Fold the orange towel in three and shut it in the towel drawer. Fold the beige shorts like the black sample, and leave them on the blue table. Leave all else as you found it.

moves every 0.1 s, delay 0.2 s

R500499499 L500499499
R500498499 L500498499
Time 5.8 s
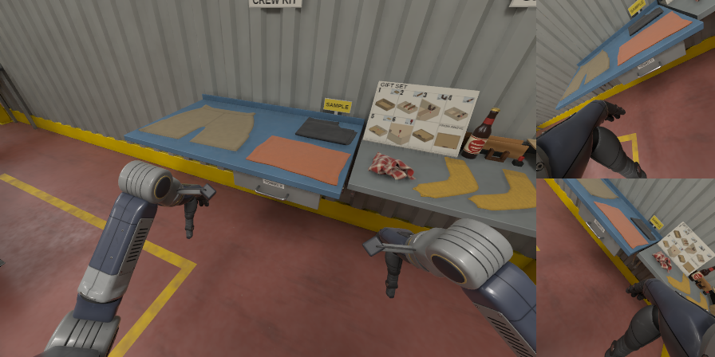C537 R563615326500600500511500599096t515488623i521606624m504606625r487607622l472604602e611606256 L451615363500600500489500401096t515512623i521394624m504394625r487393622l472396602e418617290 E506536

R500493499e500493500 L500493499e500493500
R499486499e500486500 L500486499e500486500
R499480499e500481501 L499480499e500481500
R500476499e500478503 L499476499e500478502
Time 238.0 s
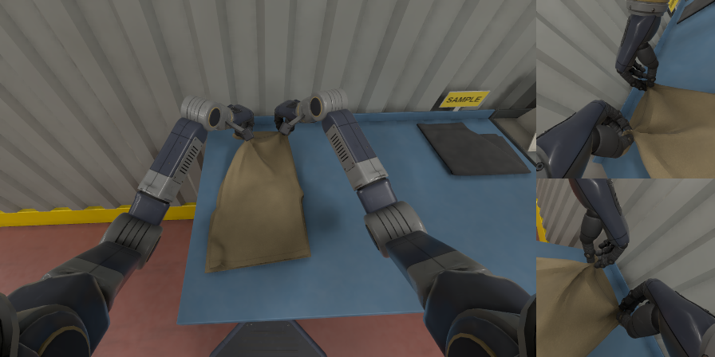C553 R513624394499598522439482577000t520543622i522559626m507551626r488547621l473549609e562607300 L481624389500597522447519417000t517457623i521442625m503447625r488450622l473448609e431610296 E500553

R502488485501499500500 L502488485501500500500
R502489485501499499500 L502490486501500500500
R502491486 L502490487
R502491488501500500500 L502491488501500500500
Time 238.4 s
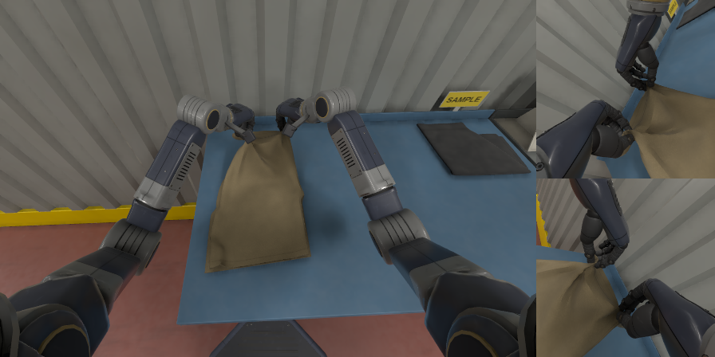C553 R514619388499597524437480576000t520543622i522559627m507551626r488547621l473549609e564609297 L482619383499597524448520417000t517457623i521442625m503447625r488450622l473448609e431612294 E500553

R501493489 L501493489
R501495491 L501495491501499500500
R501496493 L501496494
L501497496
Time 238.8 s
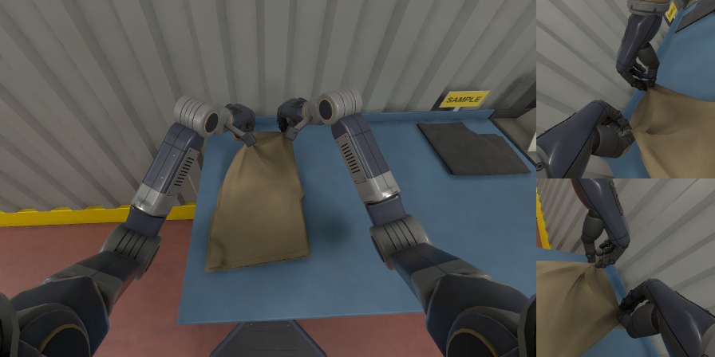C553 R515615383499597525437480575000t520543622i522559627m507551626r488547621l473549609e565611295 L483615378499597526449522417000t517457623i521442625m503447625r488450622l473448609e430614292 E500553

L500498498
hold
R500499499501500500500
hold
hold
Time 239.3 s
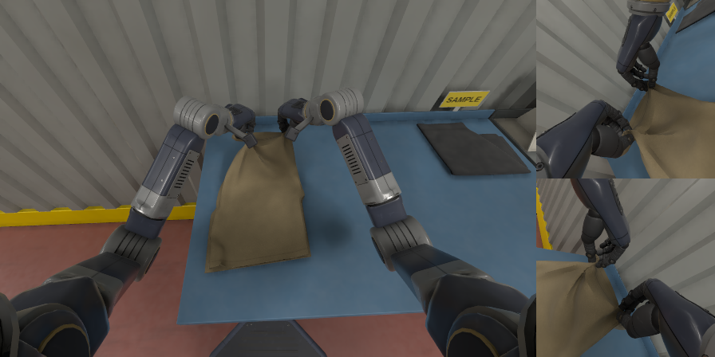C553 R515615383499597525437480575000t520543622i522559627m507551626r488547621l473549609e566611294 L483615377499597526449522417000t517457623i521442625m503447625r488450622l473448609e430614291 E500553

hold
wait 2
B495499500
B483497500
B469495500
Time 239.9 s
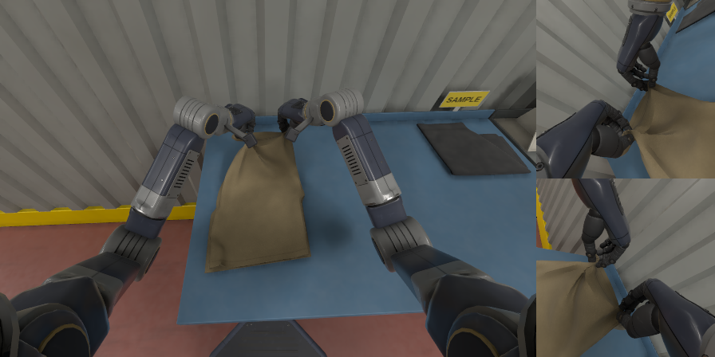C553 R515615383499597526437479575000t520543622i522559627m507551626r488547621l473549609e566612294 L483615377499597526449522417000t517457623i521442625m503447625r488450622l473448609e430614291 E500553

B457494500
B448492501
B442491501
B440491500
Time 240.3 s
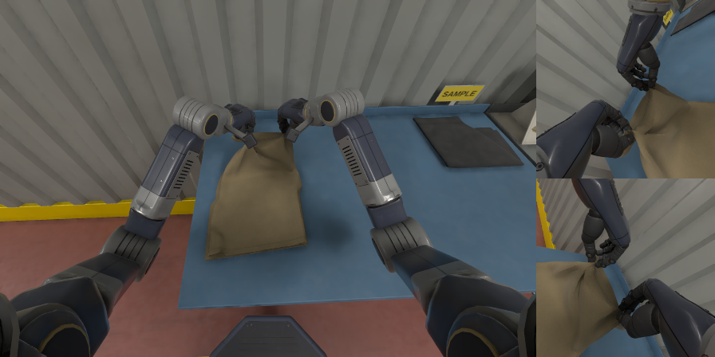C553 R515615381499597526437479575000t520543622i522559627m507551626r488547621l473549609e566612292 L483615376499597526449522417000t517457623i521442625m503447625r488450622l473448609e431614289 E500553

B442491500
B447491500
B454492501
B464495500
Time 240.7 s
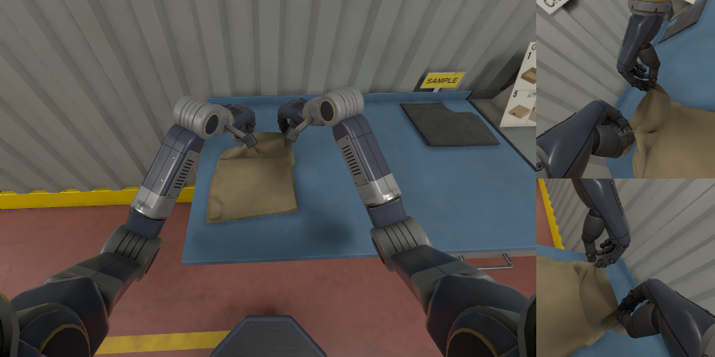C553 R515615383499597526437479575000t520543622i522559627m507551626r488547621l473549609e566612295 L483614378499597526449522417000t517457623i521442625m503447625r488450622l473448609e430614292 E500553

B477497500
hold
hold
hold
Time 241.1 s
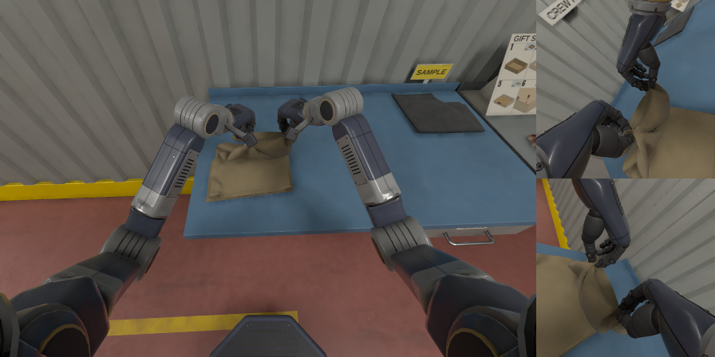C553 R515614384499596526437479575000t520543622i522559627m507551626r488547621l473549609e565612296 L483614379499596526449522417000t517457623i521442625m503447625r488450622l473448609e430614294 E500553

hold
hold
hold
hold
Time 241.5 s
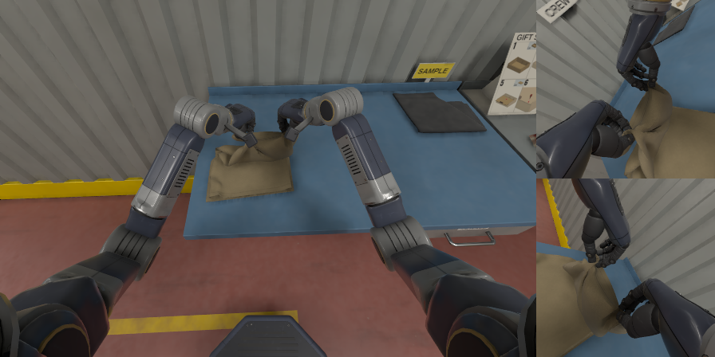C553 R515615382499597526437480575000t520543622i522559627m507551626r488547621l473549609e566611293 L483615377499597525449522417000t517457623i521442625m503447625r488450622l473448609e431614290 E500553

R500500500
hold
hold
hold
